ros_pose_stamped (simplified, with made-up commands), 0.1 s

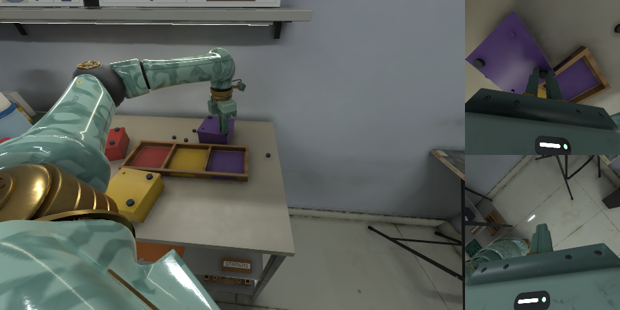R 293 -530 123, 50 9 -86, 16 -99 -1, 0. L 526 418 73, 1 1 -100, -32 -95 -1, 15. Base. Head 42 43. Camera 172 54 413, 54 49 -68, 67 -74 0
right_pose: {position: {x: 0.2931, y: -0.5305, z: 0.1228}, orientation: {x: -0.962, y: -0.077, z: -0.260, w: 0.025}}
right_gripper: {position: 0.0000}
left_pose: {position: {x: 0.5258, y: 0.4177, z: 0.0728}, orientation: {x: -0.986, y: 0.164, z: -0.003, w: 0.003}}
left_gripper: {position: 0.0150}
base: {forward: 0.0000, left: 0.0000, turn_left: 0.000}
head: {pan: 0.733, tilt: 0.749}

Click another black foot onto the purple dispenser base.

right_pose: {position: {x: 0.2945, y: -0.5297, z: 0.1230}, orientation: {x: -0.962, y: -0.077, z: -0.259, w: 0.024}}
left_pose: {position: {x: 0.5251, y: 0.4173, z: 0.0635}, orientation: {x: -0.987, y: 0.163, z: 0.001, w: 0.001}}
left_gripper: {position: 0.0065}
head: {pan: 0.732, tilt: 0.749}
